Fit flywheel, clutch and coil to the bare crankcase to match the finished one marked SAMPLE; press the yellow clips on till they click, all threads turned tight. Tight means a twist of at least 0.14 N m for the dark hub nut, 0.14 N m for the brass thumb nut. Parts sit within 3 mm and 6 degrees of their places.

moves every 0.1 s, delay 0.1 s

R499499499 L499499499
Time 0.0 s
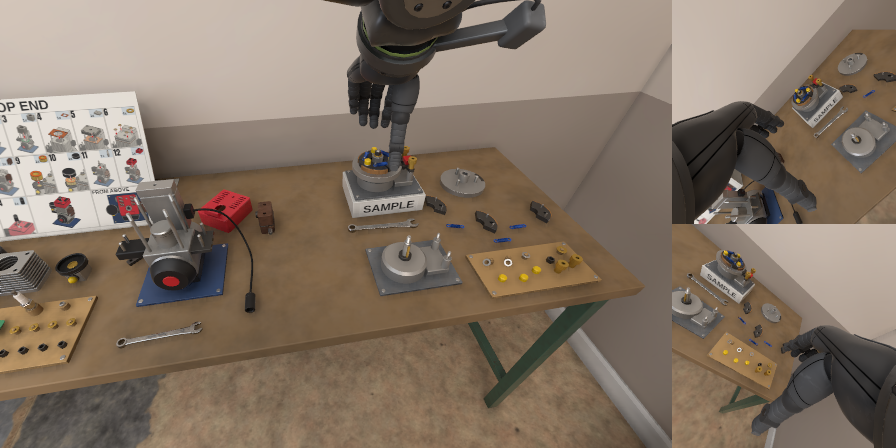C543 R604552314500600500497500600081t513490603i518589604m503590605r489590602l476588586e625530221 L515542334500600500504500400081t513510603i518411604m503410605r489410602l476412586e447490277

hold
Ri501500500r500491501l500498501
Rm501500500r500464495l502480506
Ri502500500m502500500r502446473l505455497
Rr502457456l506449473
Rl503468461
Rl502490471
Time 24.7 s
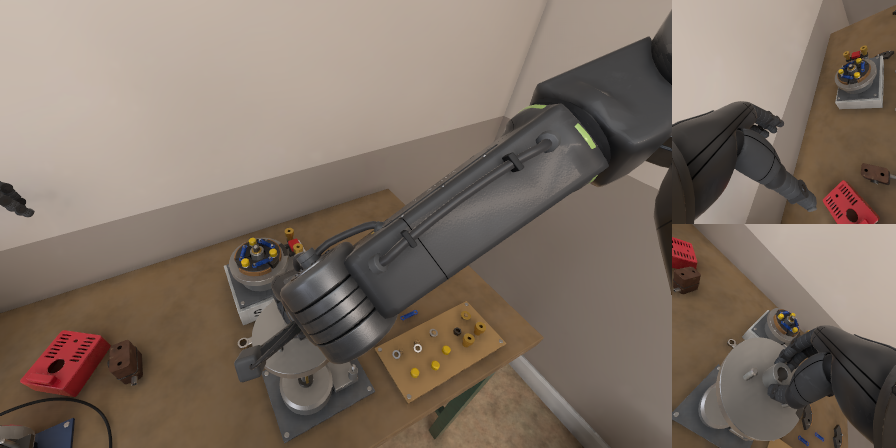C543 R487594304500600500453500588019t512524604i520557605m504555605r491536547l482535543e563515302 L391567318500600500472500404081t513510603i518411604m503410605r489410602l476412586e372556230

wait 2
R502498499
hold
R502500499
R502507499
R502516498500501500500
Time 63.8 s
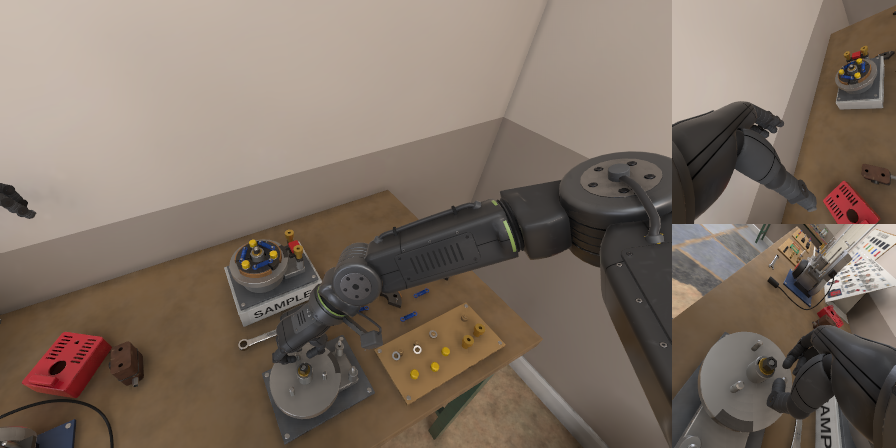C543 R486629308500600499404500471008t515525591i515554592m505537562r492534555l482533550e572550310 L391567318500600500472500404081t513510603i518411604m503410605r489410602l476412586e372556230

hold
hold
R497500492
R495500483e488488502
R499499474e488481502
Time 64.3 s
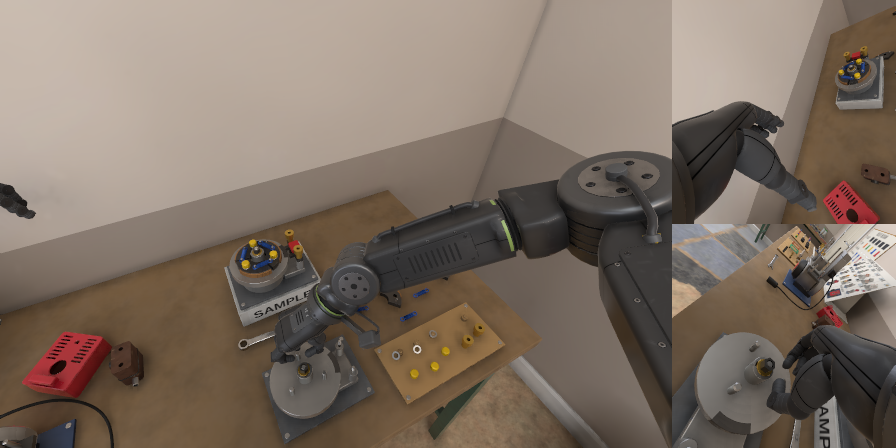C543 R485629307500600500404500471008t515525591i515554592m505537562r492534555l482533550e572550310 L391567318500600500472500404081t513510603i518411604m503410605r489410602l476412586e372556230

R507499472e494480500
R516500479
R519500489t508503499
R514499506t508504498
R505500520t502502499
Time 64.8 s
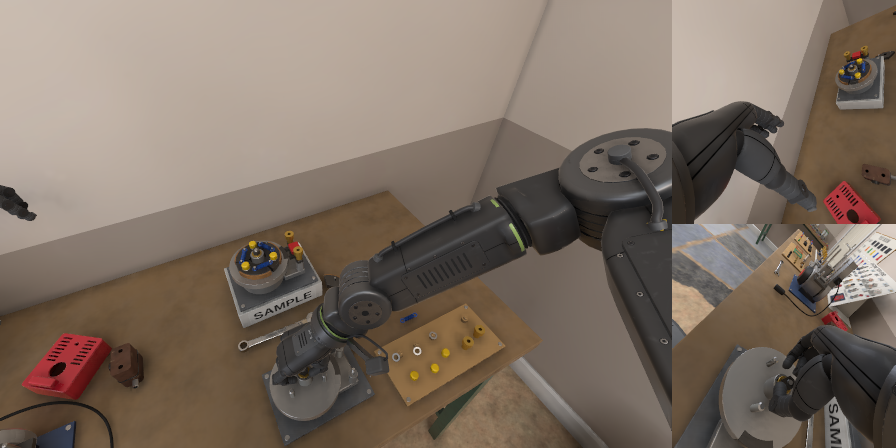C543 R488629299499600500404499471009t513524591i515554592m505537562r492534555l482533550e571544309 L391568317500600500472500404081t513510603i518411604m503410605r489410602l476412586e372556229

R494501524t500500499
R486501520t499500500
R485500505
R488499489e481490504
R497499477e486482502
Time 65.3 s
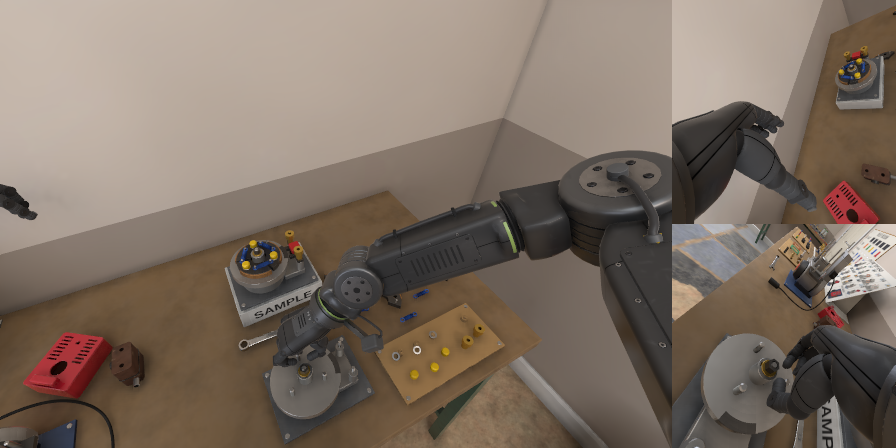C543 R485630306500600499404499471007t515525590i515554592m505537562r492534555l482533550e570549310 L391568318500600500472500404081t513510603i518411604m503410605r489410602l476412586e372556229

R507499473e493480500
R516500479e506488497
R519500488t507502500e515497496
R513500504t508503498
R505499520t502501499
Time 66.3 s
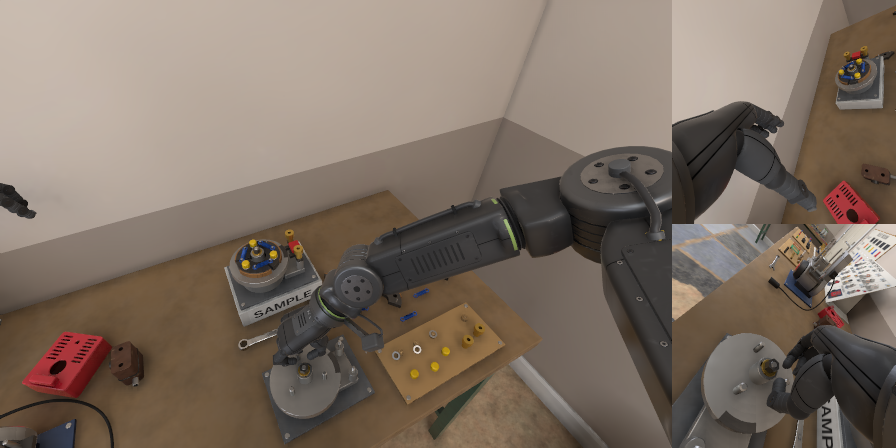C543 R486629307500600499404500471007t515525590i515554592m505537562r492534555l482533550e572549310 L391567318500600500472500404081t513510603i518411604m503410605r489410602l476412586e372556230

R507499473
R516500479t503501500e510493497
R519500488t508502500e517502496
R514499505t508504498
R505499519t502501499
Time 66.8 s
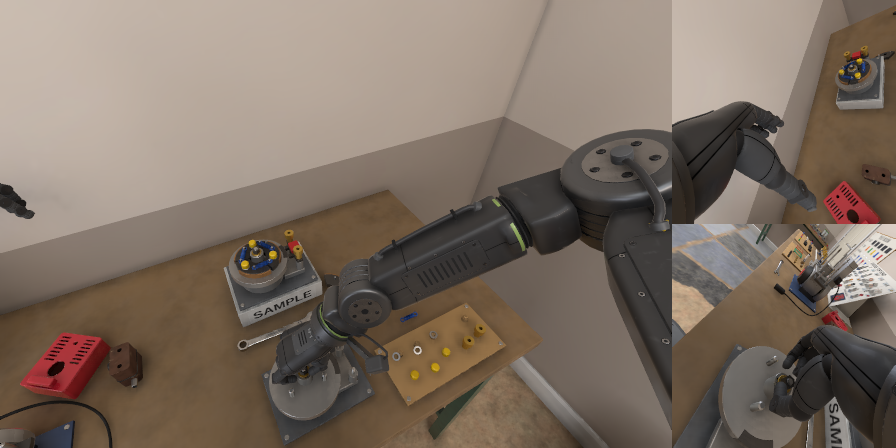C543 R488629299499600500404499471009t513524591i515554592m505537562r492534555l482533550e572544309 L391567317500600500472500404081t513510603i518411604m503410605r489410602l476412586e372556229

R494501524
R486501520
R485500506t499500500
R488499489
R497498477e488484502
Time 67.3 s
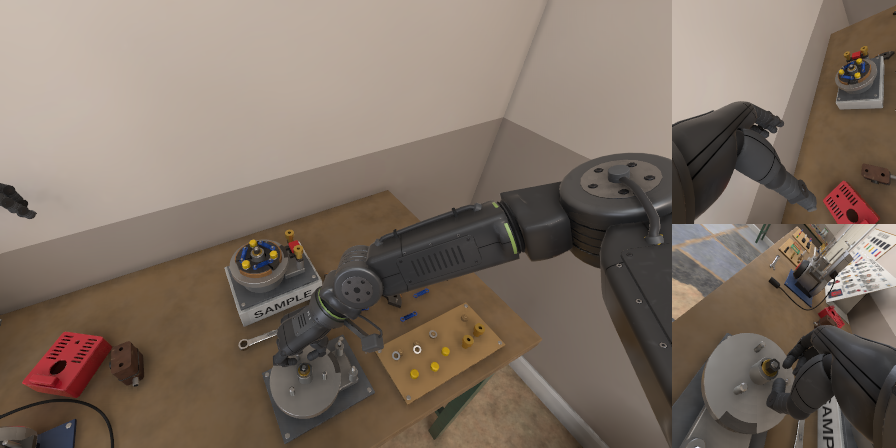C543 R485629306500600499404500471008t515525590i515554592m505537562r492534555l482533550e571550310 L391568318500600500472500404081t513510603i518411604m503410605r489410602l476412586e372556229

R507499472
R516500479
R519501488
R514500505500501500500t509504499
R505500519t503501500
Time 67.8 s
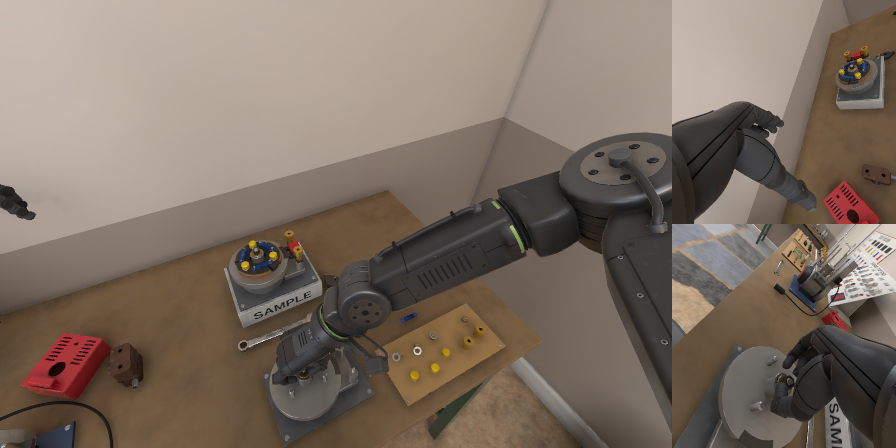C543 R488630299499600500404499471009t512524591i515554592m505537562r492534555l482533550e572545309 L391568317500600500472500404081t513510603i518411604m503410605r489410602l476412586e372556229

R494500524t501500500
R486500520
R485500505
R488500489e482491504
R498499477
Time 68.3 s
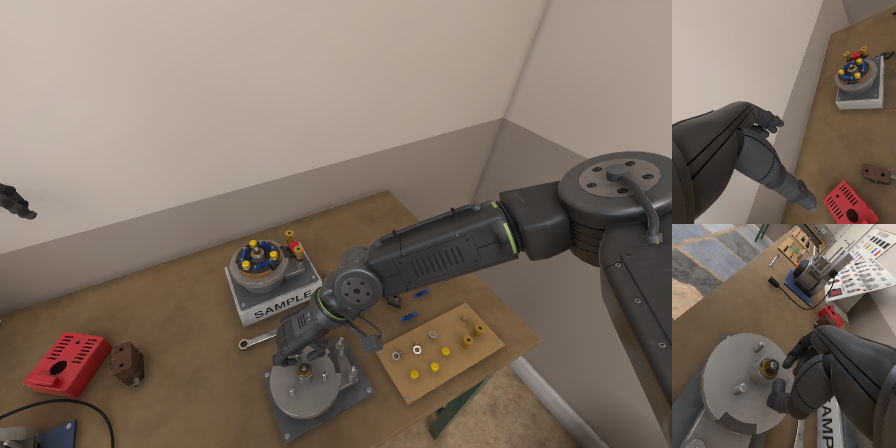C543 R486630306500600499404500471008t515525590i515554592m505537562r492534555l482533550e572550310 L391568318500600500472500404081t513510603i518411604m503410605r489410602l476412586e372556230

R507499473
R515500479
R519500488t507502499
R514499504t509504498
R506500519t503501499
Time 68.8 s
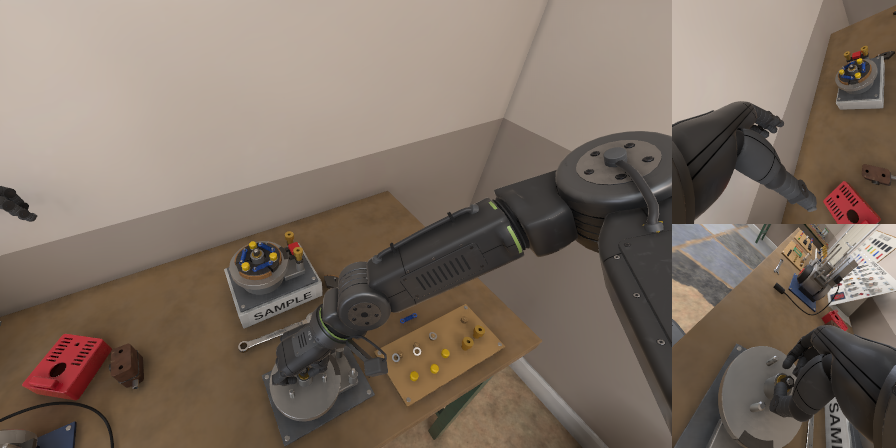C543 R488630299500600500404500471009t513524591i515554592m505537562r492534555l482533550e571545309 L391568317500600500472500404081t513510603i518411604m503410605r489410602l476412586e372556229

R494501524t501500500
R486500520t499499500
R485500506
R487499489e481491504
R497499476
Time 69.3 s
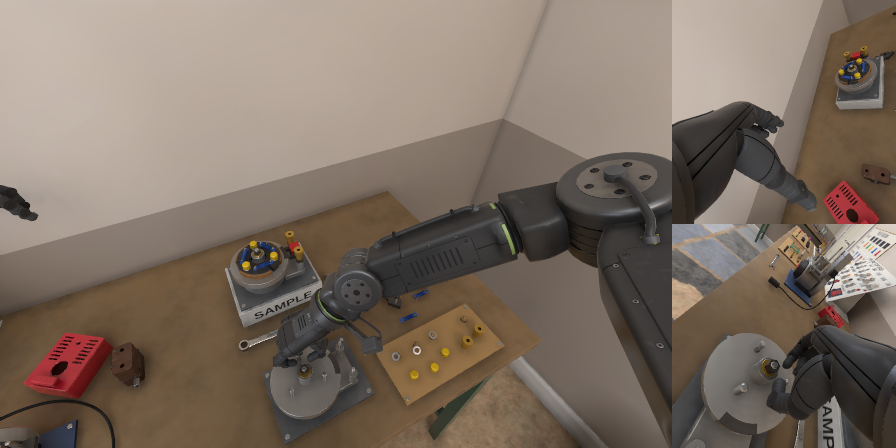C543 R486631306500600499404500471008t515525590i515554592m505537562r492534555l482533550e572550310 L391569318500600500472500404081t513510603i518411604m503410605r489410602l476412586e372556229

R507499473
R516500479t503501500
R520500488t507501500
R516500501t512501501
R507499517t509502500
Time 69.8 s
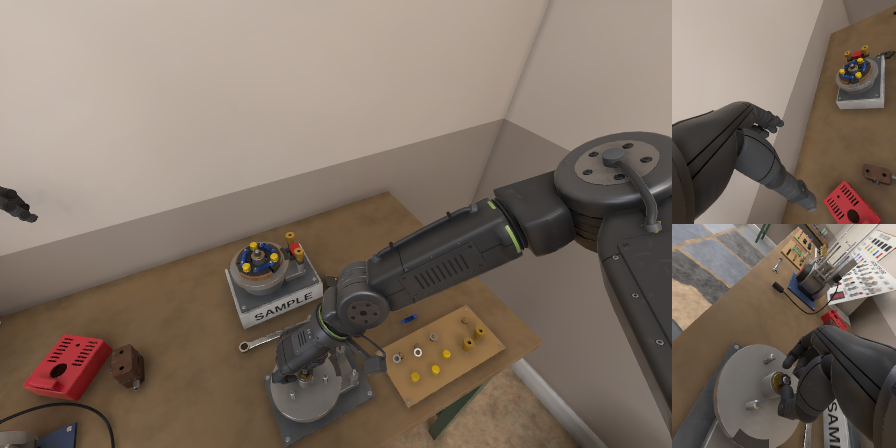C543 R488631299500600499404500471009t509524591i515554592m505537562r492534555l482533550e571545309 L392569317501600500472500404081t513510603i518411604m503410605r489410602l476412586e372556228

R494500523t503500500
R485501521t500499500
R483501511e483501504
R487500491t499500500
R498498477
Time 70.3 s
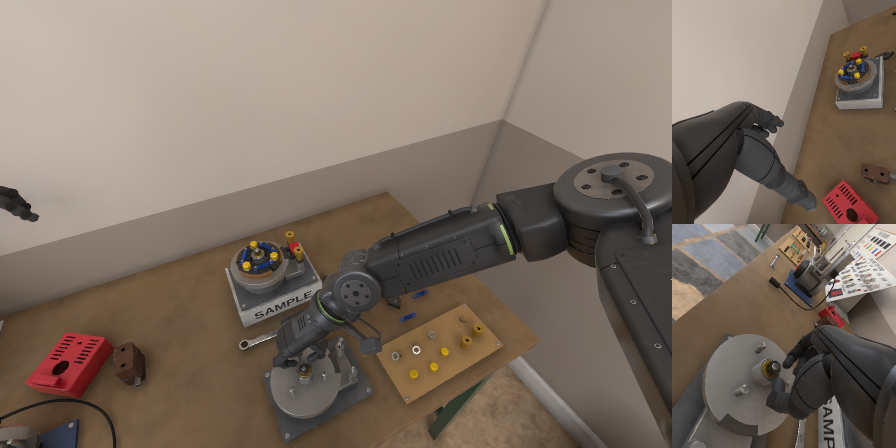C543 R485631306500600499404500471008t515525591i515554592m505537562r492534555l482533550e570549310 L391569318501600500472500404081t513510603i518411604m503410605r489410602l476412586e372556229

R508498471e499487499
R516499478e511498497
R519500489e519505496
R514500504t510504498e519513496
R506500519t504502499e512516498
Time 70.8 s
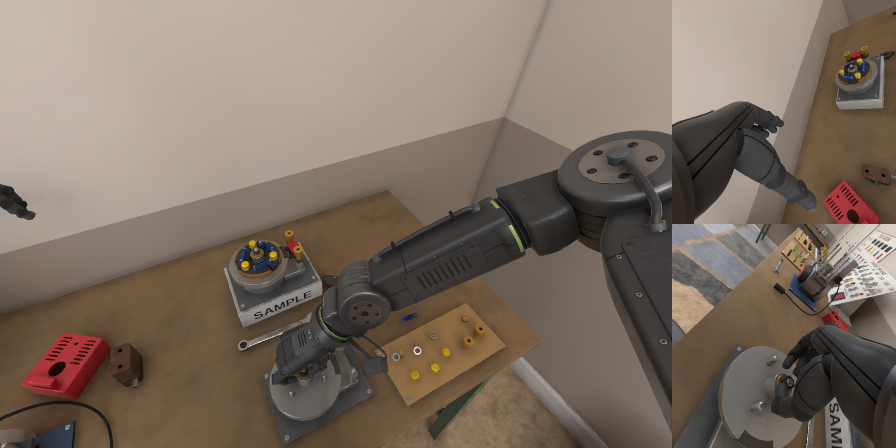C543 R488630299500600500404500471009t512524591i515554592m505537562r492534555l482533550e571545309 L392568317500600500472500404081t513510603i518411604m503410605r489410602l476412586e372556229

R494500524t501500500
R487500520t500499500
R491501505
R498499489
R503498484
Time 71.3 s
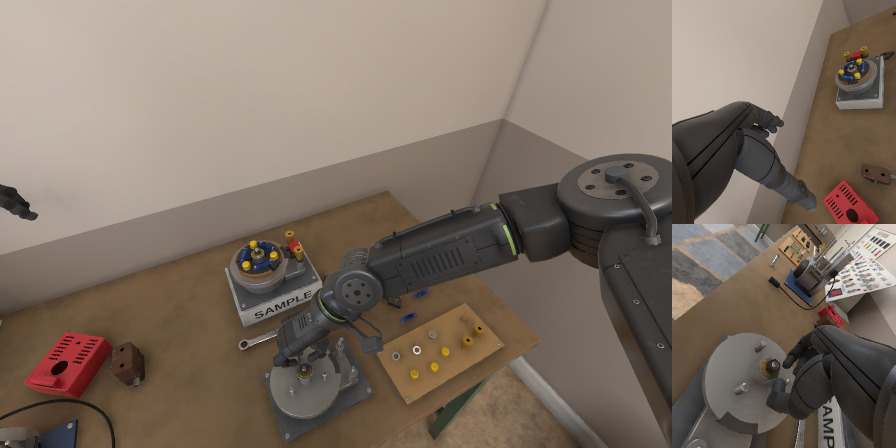C543 R486631306500600499404500471008t515525590i515554592m505537562r492534555l482533550e572550310 L391568318500600500472500404081t513510603i518411604m503410605r489410602l476412586e372556229

hold
hold
R501500499
hold
hold
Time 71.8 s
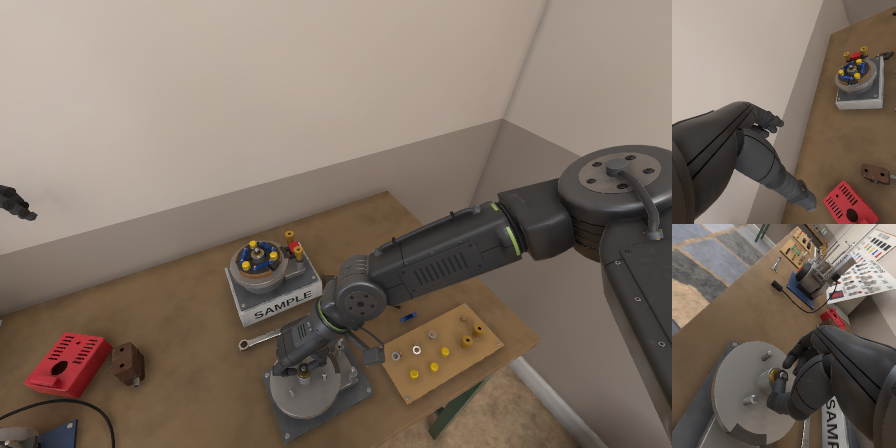C543 R487630303500600500404500471008t515524590i515554592m505537562r492534555l482533550e572548310 L391568318500600500472500404081t513510603i518411604m503410605r489410602l476412586e372556230

R502500500500505500500t499501500
R503500501500510500500
R502500500500509500500
R502500499
R501500499500502500500
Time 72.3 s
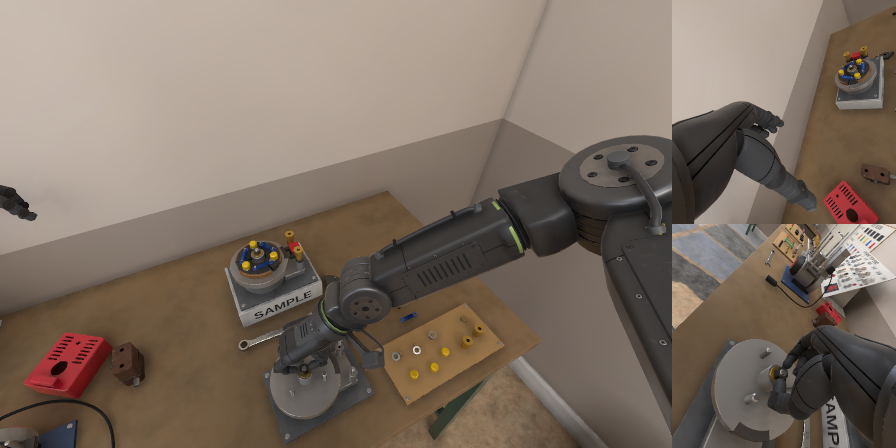C543 R487630304500600500402500479008t514525590i515554592m505537562r492534555l482533550e571545310 L391568318500600500472500404081t513510603i518411604m503410605r489410602l476412586e372556230

Rt501500500
hold
hold
R501499498
hold
R501498498
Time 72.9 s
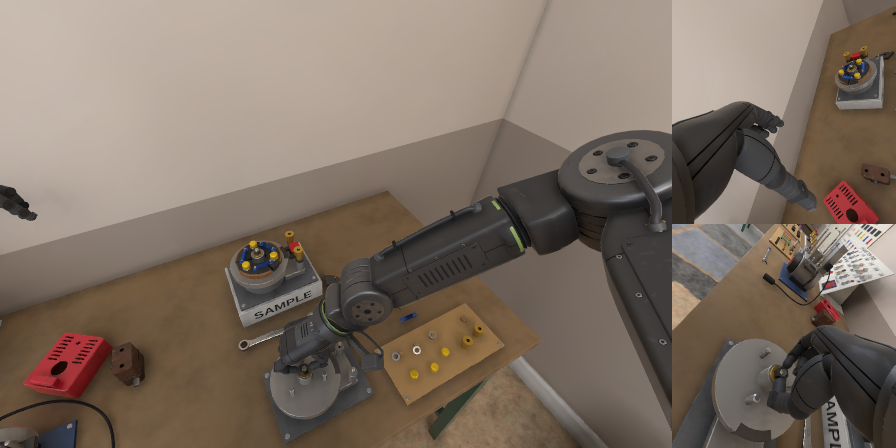C543 R487631303500600500402500481007t515525590i515554592m505537562r492534555l482533550e571544310 L391568318500600500472500404081t513510603i518411604m503410605r489410602l476412586e372556230

hold
hold
hold
Rt500502500i501497500
Rt500504500i501495500
Ri501495500
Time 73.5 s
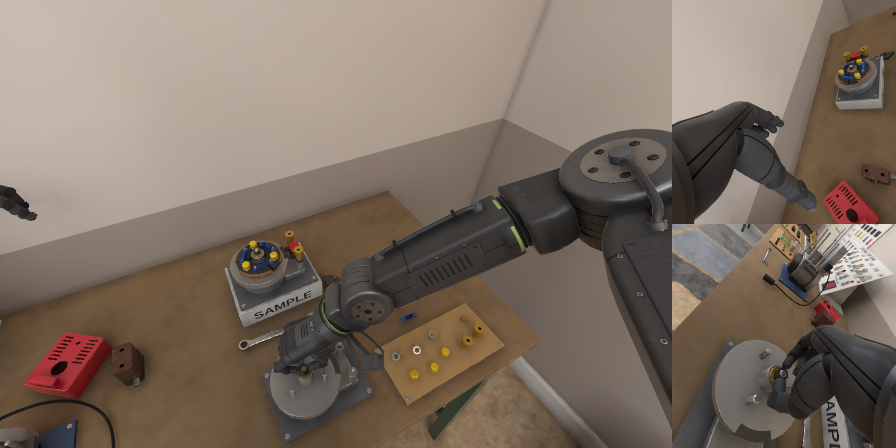C543 R487630303500600500402500481005t515527591i515551592m505537562r492534555l482533550e571544310 L391568318500600500472500404081t513510603i518411604m503410605r489410602l476412586e372556230

Rt499498500i500495500
Rt500501499i500496498
Rt501510494i502489493m500500498r500500498l501500498
R501500499t503518490i504484488m500500497
Rt502519489i504483487r500500497
Rt502520488i504481486m500500497l501500498
Rt503520488r500500498
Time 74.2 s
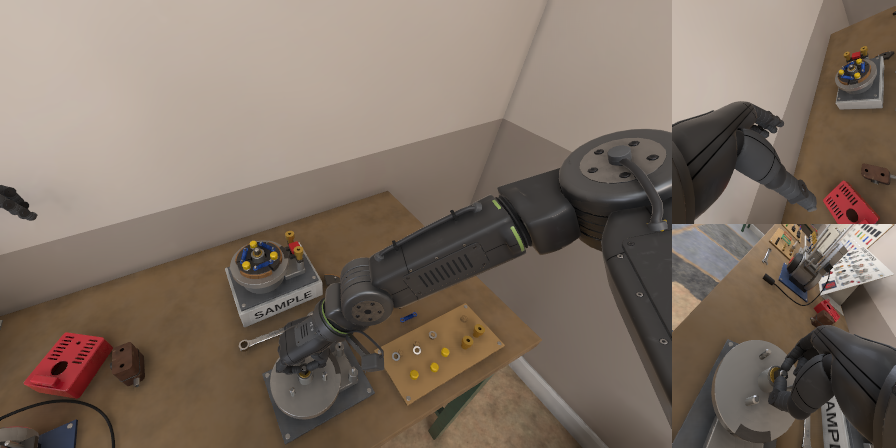C543 R487630303500600500402500481003t515528590i516549592m505537558r492534552l483533547e571544310 L391568318500600500472500404081t513510603i518411604m503410605r489410602l476412586e372556230

Rm500500497r500500498l500500498
Rr500500498l500500498
hold
Rm500500498r500500498l500500498
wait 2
R501500498500505500500m500501498r500501498l500501499e504504499
R501500498500511500500e506507499
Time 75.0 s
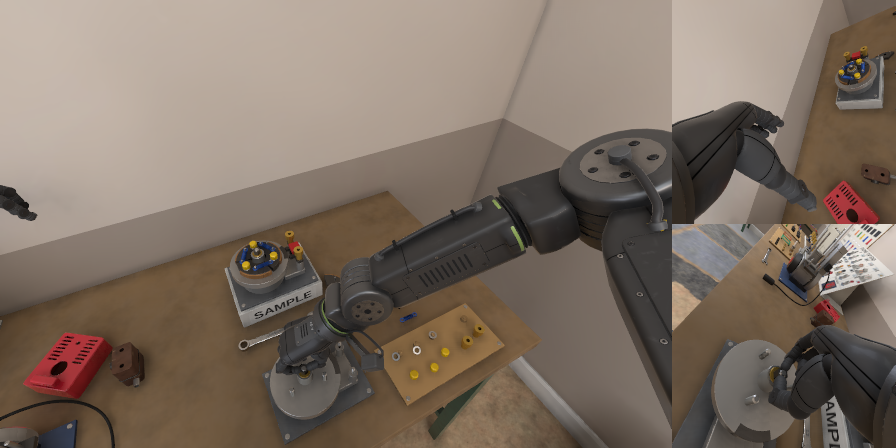C543 R487630303500600499402500482003t515528590i516549592m505537554r492534549l482533544e571544310 L391568318500600500472500404081t513510603i518411604m503410605r489410602l476412586e372556230

R501500498500515500500
R501500498500516500500
R501500499500517500500r499501499l500501499
R501500499501517500500
R501500499501518501500
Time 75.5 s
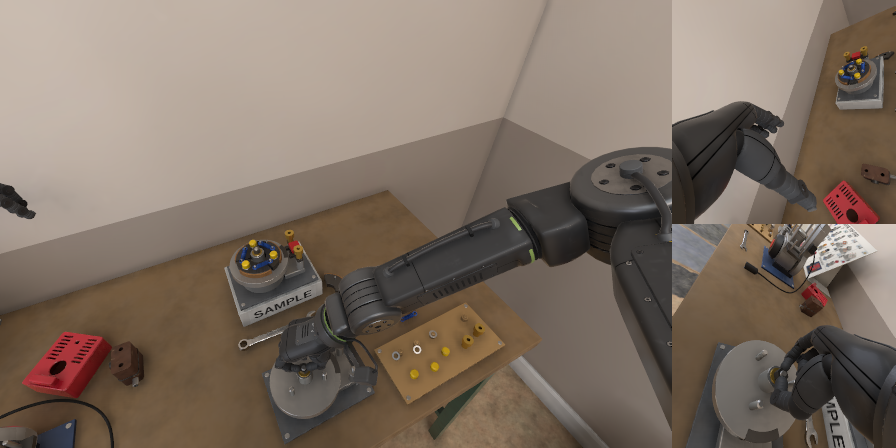C543 R487629303500600499400500502003t514528590i516549592m505538553r492535547l482534543e575548309 L391567318500600500472500404081t513510603i518411604m503410605r489410602l476412586e372556230

R501500499501518501500
R501500499500518501500
R501500500500517500500
R501500500500517500500
R501500500500517500500
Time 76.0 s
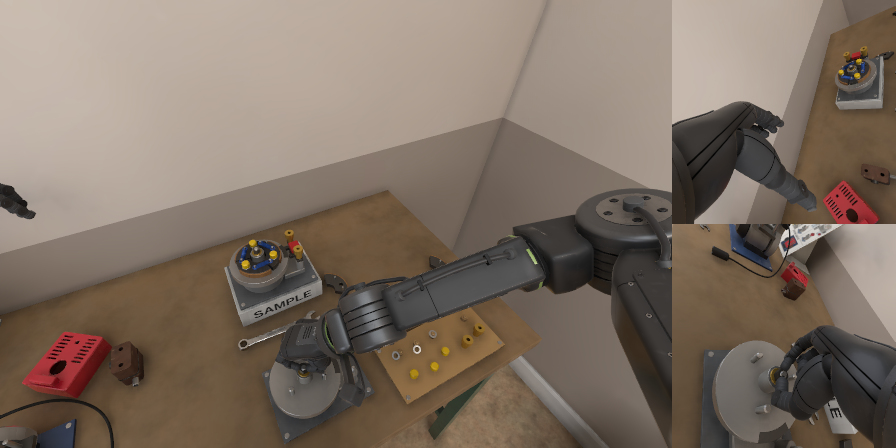C543 R487629303500600500403500526003t512528590i516549592m505538553r491535547l482535543e580559308 L391567318500600500472500404081t513510603i518411604m503410605r489410602l476412586e371556230

R501500500500514500500
R501500500500510500500
R501500500501508500500
R501500499501507500500
R501500499500506500500
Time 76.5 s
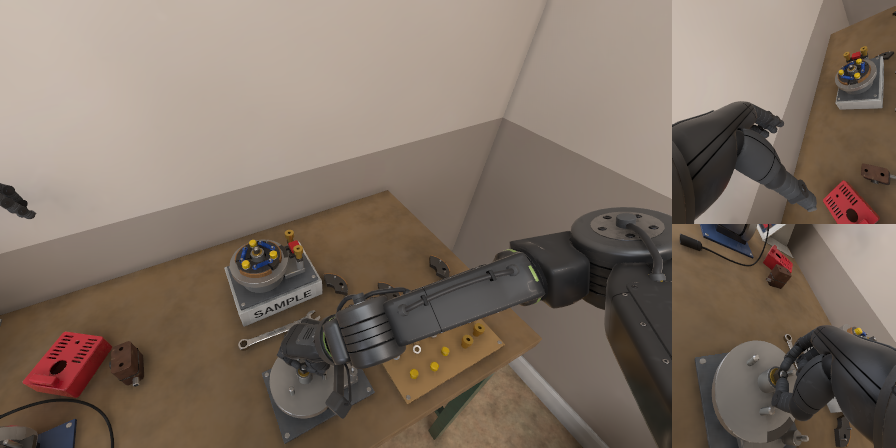C543 R487629304500600500410500543003t512528590i516549592m505538553r491535547l482535543e581565307 L391567318500600500472500404081t513510603i518411604m503410605r489410602l476412586e371556230

R501500499500506500500t507520487r500501500
R501500499500506500500
R501500499500506500500
R501500499500506500500
R501501499500506500500
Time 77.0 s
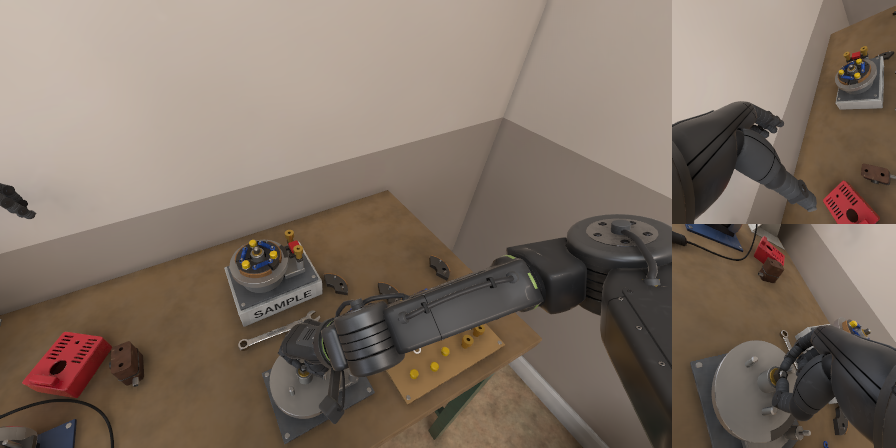C543 R488629303500600500413500550003t511528590i516549592m505538553r491536547l482535543e580567306 L391567318500600500472500404081t513510603i518411604m503410605r489410602l476412586e371556230

R501501499500506500500
R501500499500506500500t509521487
R501500499500506500500
R500500499501506501500
R500500498501505501500
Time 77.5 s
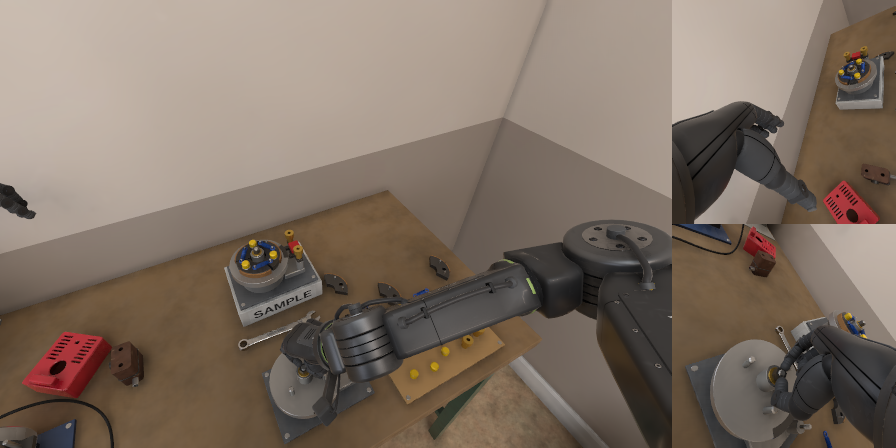C543 R488629304500600500418500557003t513528591i516549592m505538553r491536547l482535543e580568306 L391567318500600500472500404081t513510603i518411604m503410605r489410602l476412586e371556230

R500501497500505500500
R499501497500505500500
R499501497500506500500e495503501
R499501497500510500500e492498504
R500501497500513500500
